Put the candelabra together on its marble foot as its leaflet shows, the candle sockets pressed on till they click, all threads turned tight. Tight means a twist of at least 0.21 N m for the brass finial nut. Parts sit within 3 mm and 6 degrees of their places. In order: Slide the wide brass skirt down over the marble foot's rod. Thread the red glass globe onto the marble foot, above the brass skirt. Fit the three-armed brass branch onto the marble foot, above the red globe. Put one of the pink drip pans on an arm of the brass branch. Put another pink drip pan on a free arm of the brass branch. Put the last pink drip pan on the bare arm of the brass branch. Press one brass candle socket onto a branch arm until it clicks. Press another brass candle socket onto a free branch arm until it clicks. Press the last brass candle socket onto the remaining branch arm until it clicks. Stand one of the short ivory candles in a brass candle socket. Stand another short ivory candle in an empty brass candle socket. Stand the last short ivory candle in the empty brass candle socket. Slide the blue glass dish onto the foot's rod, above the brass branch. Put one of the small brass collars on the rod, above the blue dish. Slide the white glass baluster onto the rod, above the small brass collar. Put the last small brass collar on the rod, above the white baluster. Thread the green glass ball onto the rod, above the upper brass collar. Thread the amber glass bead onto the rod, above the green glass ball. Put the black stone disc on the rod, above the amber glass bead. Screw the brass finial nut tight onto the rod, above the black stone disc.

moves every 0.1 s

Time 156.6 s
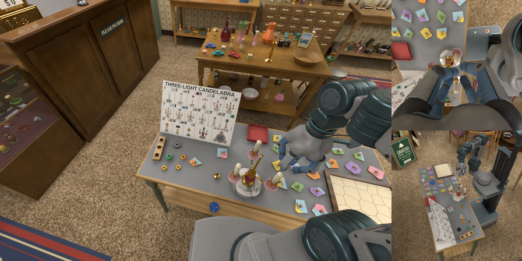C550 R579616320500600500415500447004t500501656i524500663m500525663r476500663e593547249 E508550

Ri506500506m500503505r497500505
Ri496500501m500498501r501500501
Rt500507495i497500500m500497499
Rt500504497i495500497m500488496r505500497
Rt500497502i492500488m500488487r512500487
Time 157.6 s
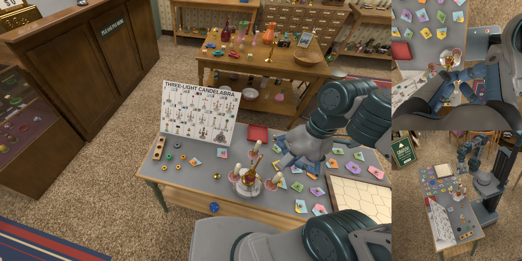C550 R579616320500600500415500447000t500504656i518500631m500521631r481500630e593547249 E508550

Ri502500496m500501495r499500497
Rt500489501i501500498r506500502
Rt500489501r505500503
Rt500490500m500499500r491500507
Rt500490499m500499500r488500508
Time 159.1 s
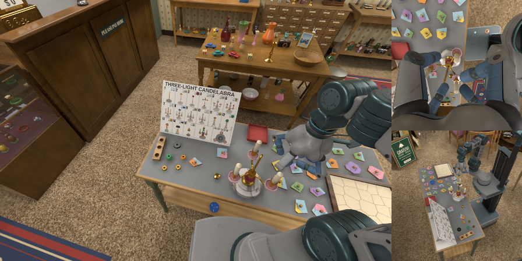C550 R579616320500600500415500447063t500439658i521500625m500521624r460500645e593547249 E508550

Rr495500504 B490500500
Rr495500503 B475500500
R500499497r495500503 B462500500
Rr495500503 B456500500
Rr495500503 B459500500
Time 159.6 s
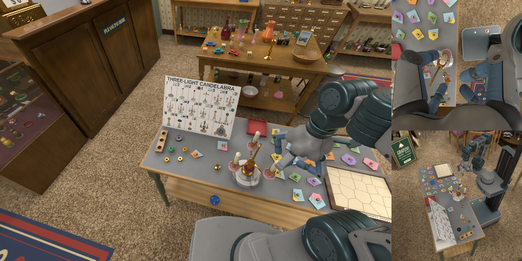C550 R579616320500600500415500447066t500436657i521500625m500521624r454500650e593547247 E508550

Rr495500503 B470500500
Rr495500503 B486500500
Rr495500503
Rr494500502
Rr494500502
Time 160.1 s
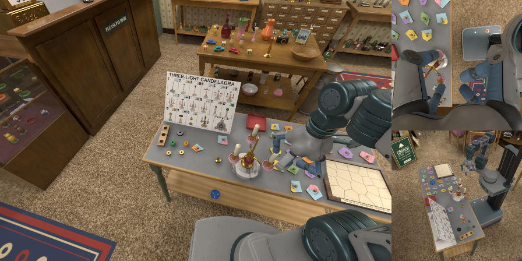C550 R579616320500600500415500447066t500436657i521500625m500521624r445500655e593547249 E508550

Rr494500502
Rr494500502
Rr495500501
Rr497500501
hold
hold
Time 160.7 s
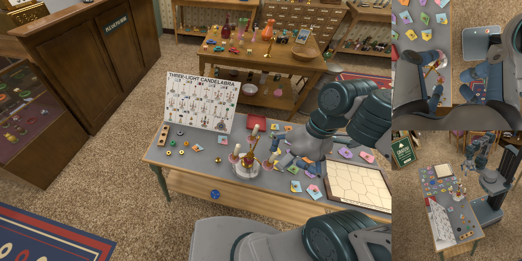C550 R579616320500600500415500447066t500436657i521500625m500521624r436500658e593547249 E508550

R500500501
R501501504
R502502511501500500500
R504503519502500500500
R506505526502501500500
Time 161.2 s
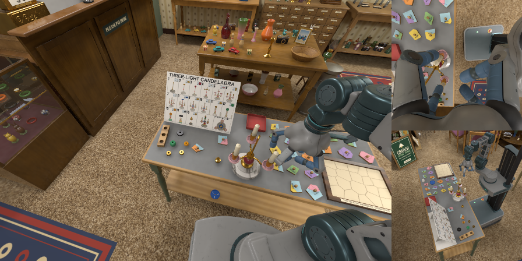C550 R580617326500600501415501447066t500436657i521500625m500521624r436500658e592547253 E508550

R510508533503501500500
R514511541504501500500
R519514546504501500500
R525519550505501500500
R532524552506501500500
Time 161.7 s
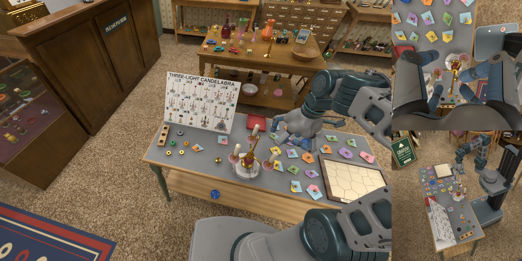C550 R590625349499600507414503448066t500436657i521500625m500521624r436500658e589545271 E508550

R538529553506502499500e510508546
R544534552507502498500
R550539548507502498500
R555542543507502498500
R558546537507502498500
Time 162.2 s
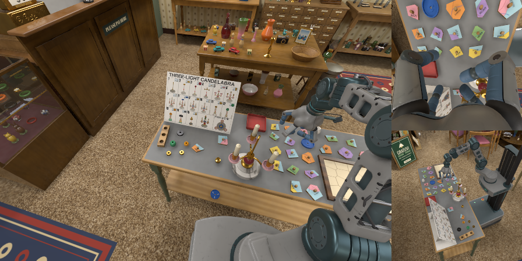C550 R615644375501599516413509452066t500436657i521500625m500521624r436500658e596552297 E508550

R560547530507503497500
R559548523507503497500
R556548516506502496500
R553546509506502496500
R548542504505503497500
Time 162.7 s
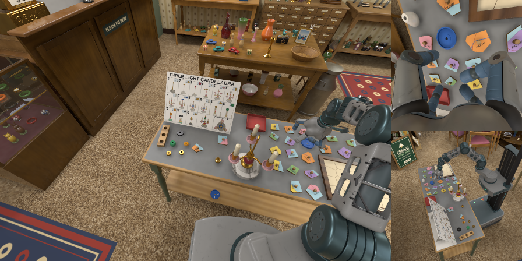C550 R641667385505597524412516455066t500436657i521500625m500521624r436500658e611567313 E508550

R541537500504503497500
R533531498504502497500
R525524497503501497500
R518517497502501498500
R510509499
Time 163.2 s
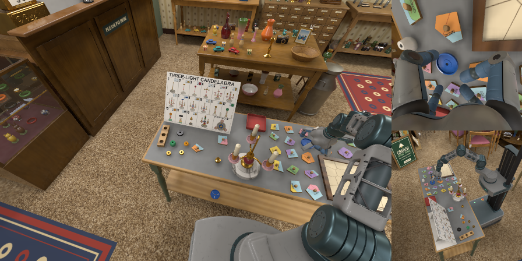C550 R658683384509595529411521459066t500436657i521500625m500521624r436500658e621578316 E508550

R504503499
hold
hold
R500501501
R500506501
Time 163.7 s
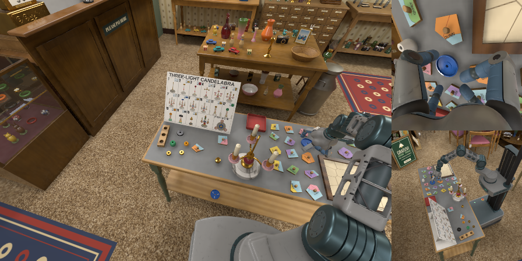C550 R659684384510595529411522459066t500436657i521500625m500521624r436500658e621579316 E508550

R499512501
R499517500
R500519500
R500516500501500499500
R500512500
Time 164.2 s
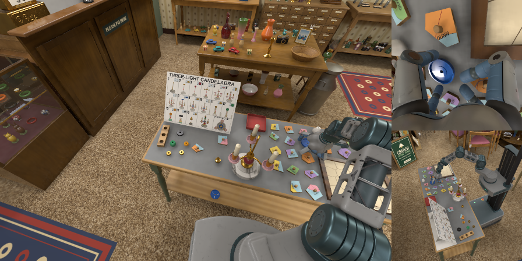C550 R659692384510595529411522459066t500436657i521500625m500521624r436500658e622584318 E508550

R500506500
hold
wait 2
Rt500508500r507500500
hold
Rr507500500
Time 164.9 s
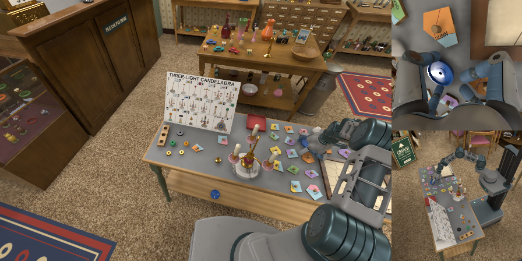C550 R659693384511595530411523460060t500441657i521500625m500521624r440500658e623584319 E508550

Rt500504500r506500500
Rt500506500r507500500
Rt500508500
Rt500509500r507500500
Rt500509499
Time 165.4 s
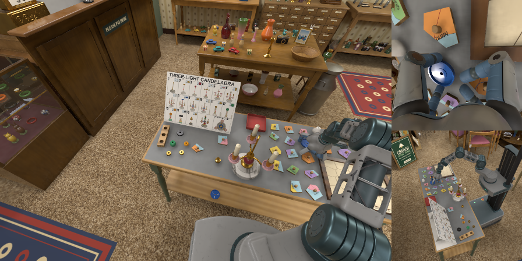C550 R659693384511595530411523460057t500444658i521500625m500521624r440500658e623584318 E508550

Rr507500500
hold
hold
hold
R499500500
R499495500
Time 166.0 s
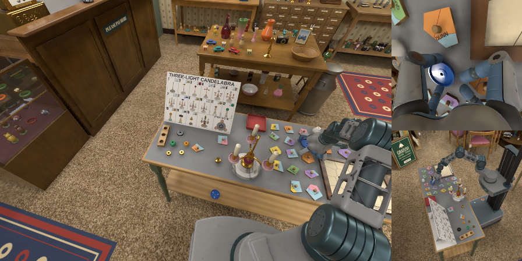C550 R659693384511595530411523460056t500446657i521500625m500521624r439500658e622584318 E508550

R500488500
R500481500
R500477500
R500479500e497491492
R500484500
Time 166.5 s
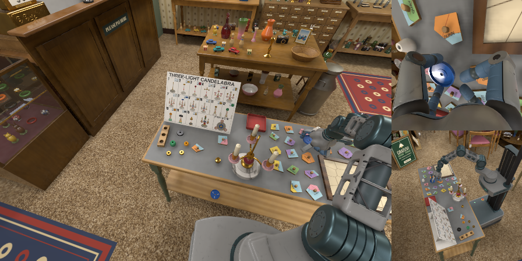C550 R659684384511595530411523459055t500447657i521500625m500521624r439500658e621579316 E508550

hold
R500498500
hold
hold
R493494497
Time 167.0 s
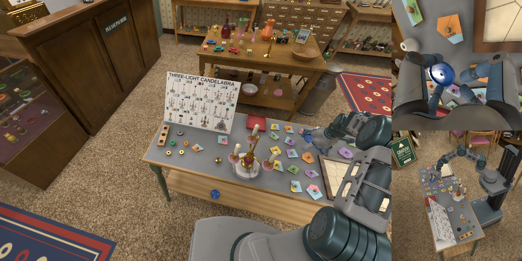C550 R659682384511595530411522459055t500447657i521500625m500521624r439500658e621578315 E508550

R485489495
R478482492
R472479489499499501500
R465474486499499501500
R460470484499499500500
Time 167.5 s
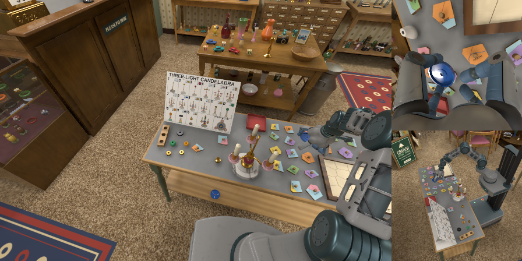C550 R648674380510595530412522459055t500447657i521500625m500521624r439500658e613567308 E508550

R456468483500498500500
R456468483
R457468483499498501500
R457468484
R456468484
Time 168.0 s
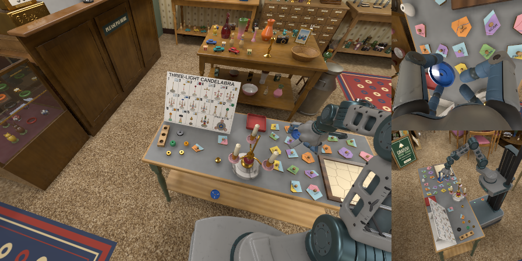C550 R623655370509595530413523457055t500447657i521500625m500521624r439500658e599553293 E508550

R456468483499498500500
R456468483
R456468484
R456468484499498501500
R456468484
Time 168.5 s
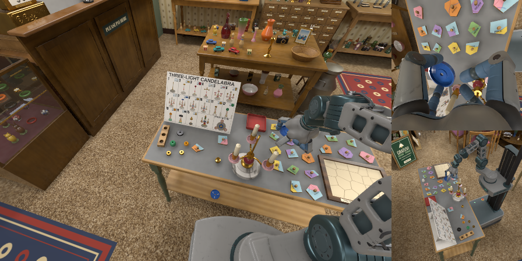C550 R600638361509595531414523454055t500447657i521500625m500521624r439500658e590546276 E508550

R457468483
R456468484499498500500
R456468484
R457468484
R460471485499499501500
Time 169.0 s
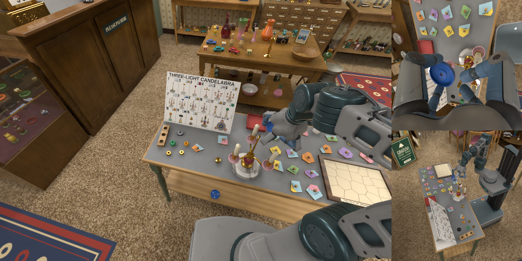C550 R578621352508595531415523452055t500447657i521500625m500521624r439500658e591545264 E508550

R465475487499498501500e506500500
R474481491e503499503
R482487494
R490494498
hold
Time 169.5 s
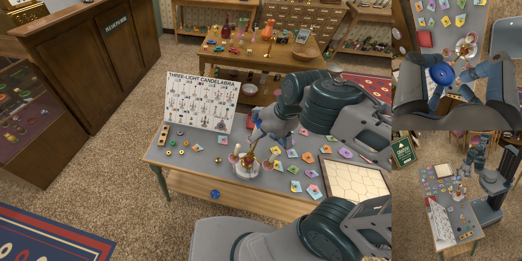C550 R566612347507595530416522451055t500447657i521500625m500521624r439500658e593545265 E508550

R500500499
hold
R500502500
R500509500
R500518500
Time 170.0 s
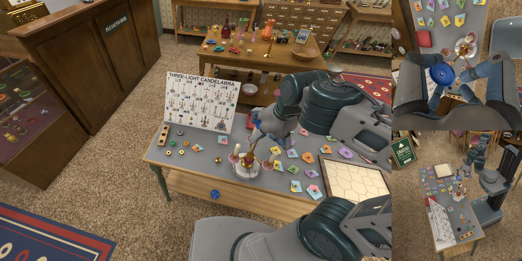C550 R566614347507595530416522451055t500447657i521500625m500521624r439500658e592545265 E508550

R500525501
R500528501
R501524500
R501519500
R500516499
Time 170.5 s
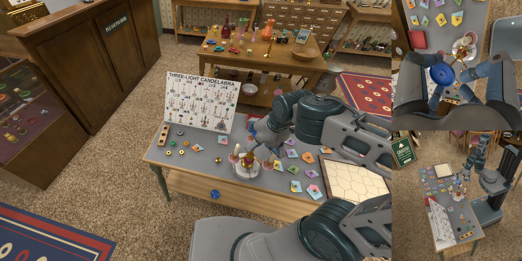C550 R566627348507595530416522451055t500447657i521500625m500521624r439500658e591545267 E508550

R500517499
R500523500
R500529500
R500532500
R500532500
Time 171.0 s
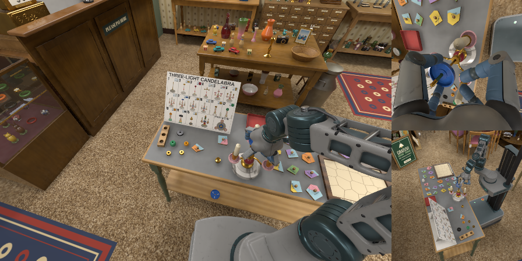C550 R566640347507595530416522451055t500447657i521500625m500521624r438500658e588545271 E508550

R500532500
R500532500
R500531500
R500529499e488505516
R500523499e490506512
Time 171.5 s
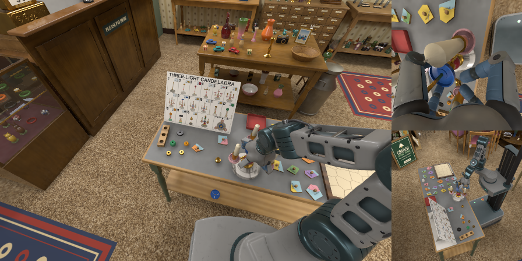C550 R566657347507595529416522451055t500447657i521500625m500521624r438500658e583546280 E508550

R501516499e494504508
R500508501e497503504
R500503500
hold
hold
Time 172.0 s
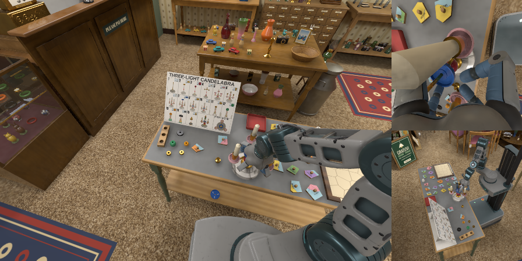C550 R566662347507595530416522451054t500447657i521500625m500521624r438500658e581547283 E508550

Rt500489500r497500500
R500500500r495500500
Rt500489500r494500500
Rt500493500
Rt500498500r500500499
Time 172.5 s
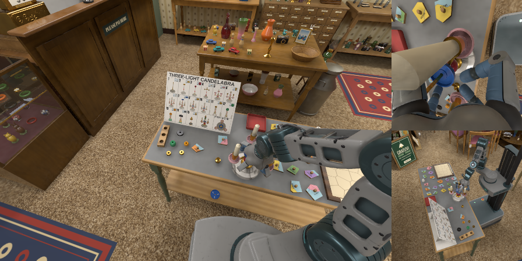C550 R566662347507595530416522451066t500436657i521500625m500521624r433500658e581547283 E508550

Rt500501500r502500500
hold
Rr502500500
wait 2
R499491498
R498481495500499500500
R496467495501498500500
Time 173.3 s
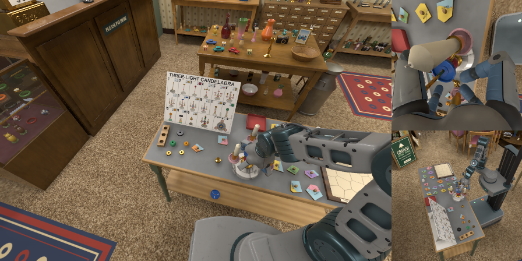C550 R565656346507595530416522450066t500436657i521500625m500521624r436500658e582546279 E508550

R493458499501498500500
R487456512501497500500
R482460526501497500500
R478469538501497500500
R476479545501497499500
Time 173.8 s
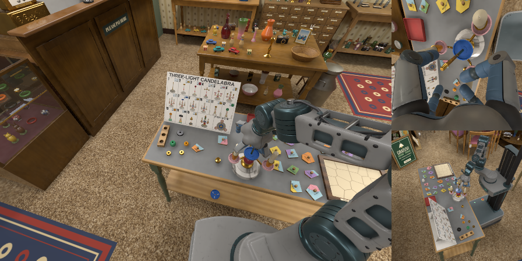C550 R557636357505594533419523447066t500436657i521500625m500521624r436500658e585545276 E508550

R476487549502497499500
R475491550502497500500
R472493548502497500500
R466493543503497500500
R458493535503497500500
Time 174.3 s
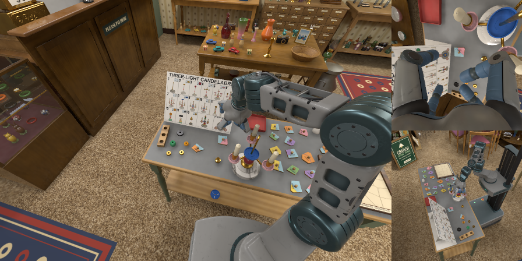C550 R541632382503593536422525443066t500436657i521500625m500521624r436500658e572548297 E508550

R452493525503497500500
R448493512503497500500
R446493501503497500500e474506511
R446493490502497500500e475506504
R447495483502497500500
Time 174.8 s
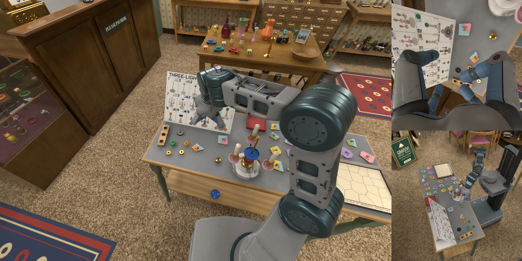C550 R516628385502592539425527440066t500436657i521500625m500521624r436500658e558551306 E508550

R448501480502497500500
R450509480502496500500
R454521481502497500500
R460531482502497500500
R470542487502497500500
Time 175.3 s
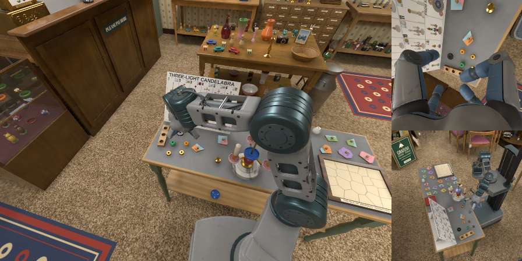C550 R489638374500591542429529436066t500436657i521500625m500521624r436500658e544554307 E508550

R479549491502497500500
R488554494502496500500
R494555497502496500500e484521505
R499556499502497500500
R501555499502497501500
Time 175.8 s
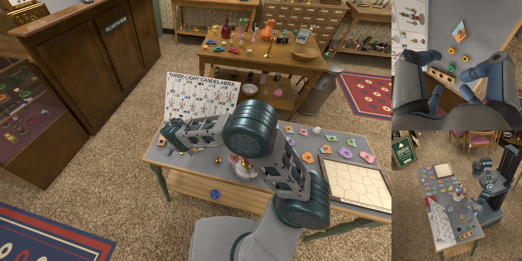C550 R484667372498589545433532434066t500436657i521500625m500521624r436500658e532564310 E508550

R501551499501497501500
R502544500501497500500
R502533501501498500500
R501522500
R501510500
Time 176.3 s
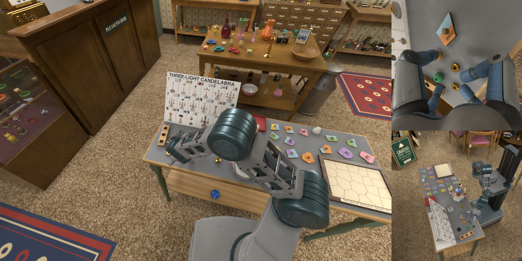C550 R484685371497589546435533432066t500436657i521500625m500521624r436500658e525574314 E508550

hold
hold
hold
R500500500t500513500r511500500
Rt500523501r516500500
Rt500522500r516500500
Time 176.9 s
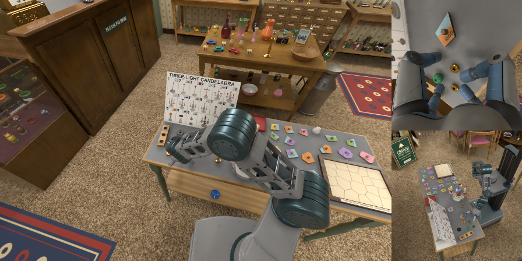C550 R485685372496589546435533432054t500448658i521500625m500521624r444500658e525574314 E508550

Rt500518500r514500500
Rr513500500
Rr513500499
hold
hold
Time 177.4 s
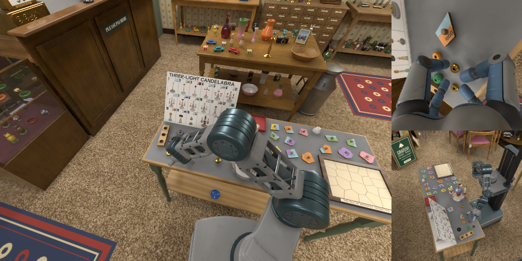C550 R485685372496588546435533432036t500465658i521500625m500521624r463500658e525574314 E508550

hold
R500508500r501500500
R500516500501499500500
R500518500
R500515499
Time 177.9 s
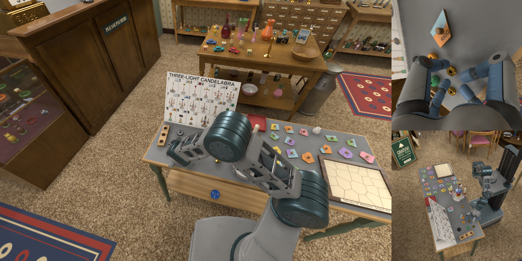C550 R484690372496588547435534432036t500466658i521500625m500521624r465500657e523577315 E508550

R501509499
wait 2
Rt500504500r502500501
hold
Rt500503501
Rt500503501r502500500
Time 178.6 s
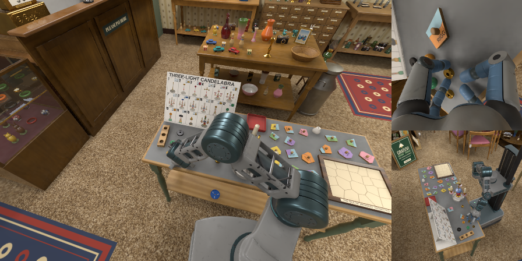C550 R485692372496588547435534432034t500468659i521500625m500521624r467500658e522579315 E508550

Rt500503501r503500500
Rt500505500r503500500
Rt500507498r503500500
R499502500t500509497r503500500
Rr504500499
Rt500509497r504500499
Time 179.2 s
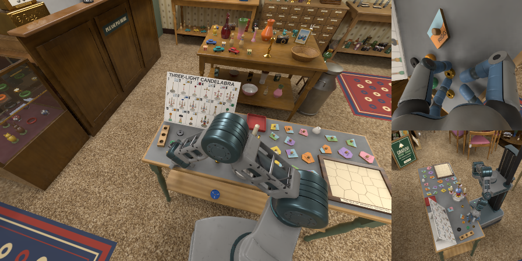C550 R485692372496588548435534432030t500472658i521500625m500521624r470500658e522578315 E508550

Rt500508497r505500499
hold
Rr505500498
hold
hold
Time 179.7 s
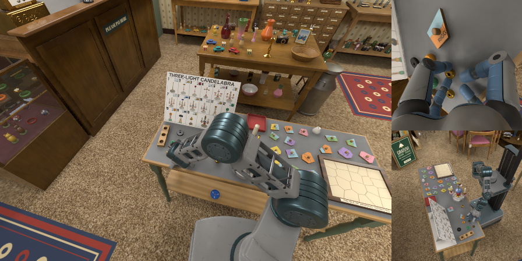C550 R485692372496588548435534432028t500473658i521500625m500521624r470500658e522578315 E508550

Rt500505498
R500499499
R500494499e505497498
R500486500e510493495
R500478500
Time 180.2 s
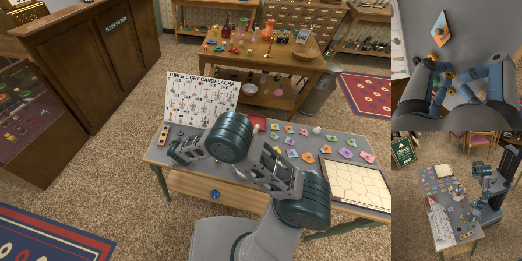C550 R485688371496588547435534432027t500474657i521500625m500521624r470500658e524577314 E508550

R499477500
R500482500t500505498
R500488500
hold
hold
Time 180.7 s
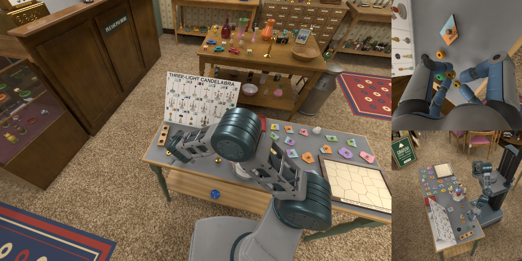C550 R485681371496588547435534432026t500475657i521500625m500521624r469500658e527572313 E508550

hold
R501491500500501500500
R504481499500502500500
R510473497500503500500
R517469496500503500500
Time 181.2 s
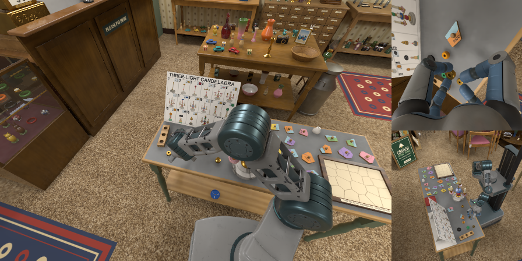C550 R488673371497588547433534434026t500475657i521500625m500521624r469500658e530568311 E508550

R527464493499504500500
R536462492499505500500
R540463490500505500500
R543466490500505500500
R544467489500505499500
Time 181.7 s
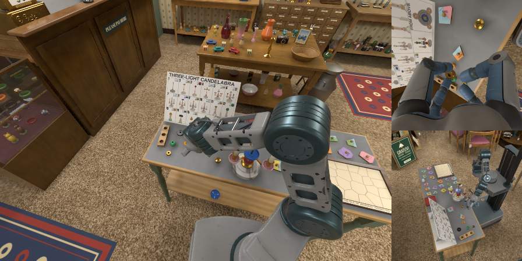C550 R507654366500588547428533439026t500476657i521500625m500521624r469500658e549555302 E508550

R545469489499505499500
R545470489499505499500
R546470489500505500500
R546469488500505500500
R546469488499505499500e537493469
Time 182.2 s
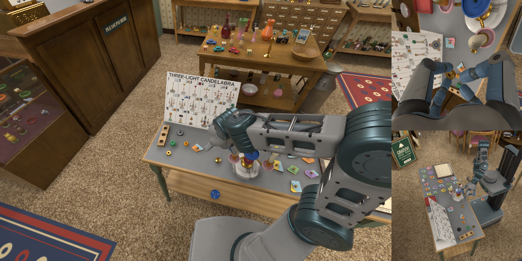C550 R529639361504588547423533445026t500476657i521500625m500521624r469500658e571546288 E508550

R545470489499505499500
R546470489500505499500
R547471490500505500500
R547473489499505500500
R544478489499505499500
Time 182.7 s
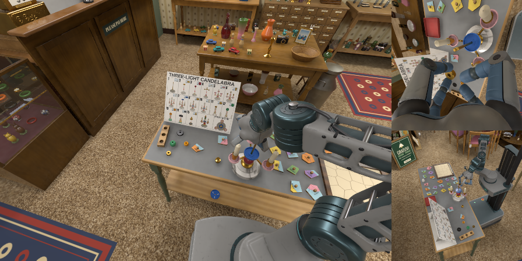C550 R553623355508588546419533451026t500476657i521500625m500521624r469500658e589545271 E508550

R538484491500504499500
R527494494500503499500
R517501496
R508504499
R502502500500501500500
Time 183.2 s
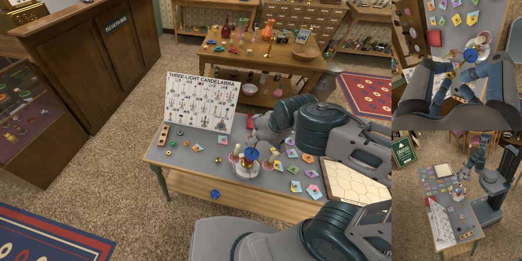C550 R567620352511588546417533455026t500476657i521500625m500521624r469500658e594545263 E508550

hold
hold
R499507501
R499513502
R499515501
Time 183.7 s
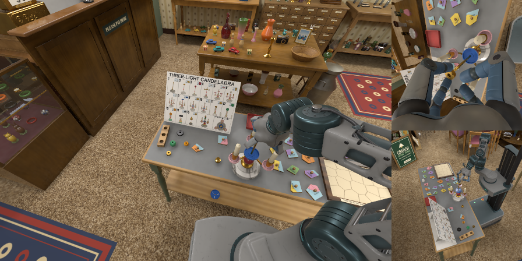C550 R566624352511588546417533456026t500476657i521500625m500521624r469500658e593545264 E508550

R500515500
R500515500
R500517500
R500522500
R500528500500499500500
